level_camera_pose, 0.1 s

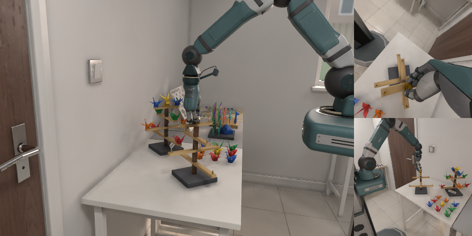R 82 241 1032, 23 80 56, -31 60 -74, 18, tips 15 29 125, 24 60 125, 6 64 125. Base. Camera 506, 1 23 97, 100 -3 0
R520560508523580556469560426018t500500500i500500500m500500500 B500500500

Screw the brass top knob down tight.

R520560509543581539434558452003t501512497i499497499m500494498
